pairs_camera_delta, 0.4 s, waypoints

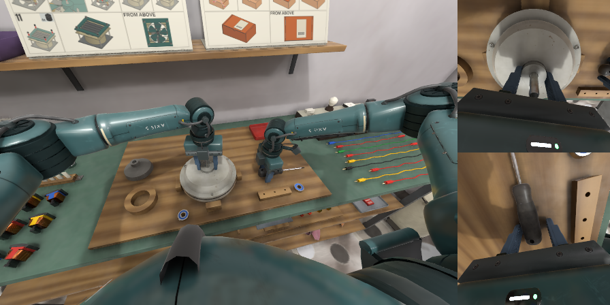R 144 85 608, 0 72 70, 21 68 -70, 50. L -75 47 535, 0 71 70, 100 -1 1, 47. Base. Camera 515, 0 -71 -70

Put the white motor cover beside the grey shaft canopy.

R: position x=+0 y=-4 z=-4 rotation rx=+0.0 ry=-3.2 rz=-3.1 | L: position x=+0 y=-6 z=-6 rotation rx=+0.1 ry=+0.0 rz=+0.0 grip=-10
